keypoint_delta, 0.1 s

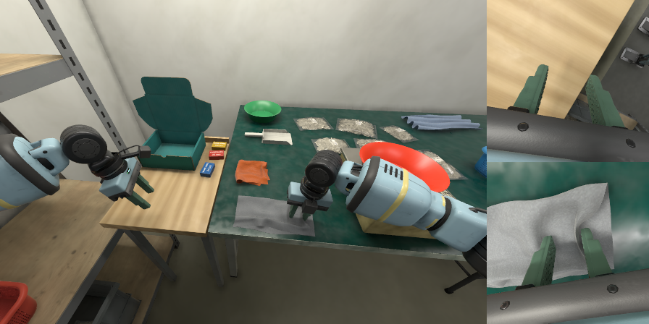R 175 502 305, -8 100 0, 98 8 -17, 32. L -282 422 315, 27 96 6, 18 1 -98, 46. Base. Head 5 42. Camera 517, 0 67 74, 100 0 0

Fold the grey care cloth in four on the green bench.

R498502500505502501514498499 L500500500 B500500500
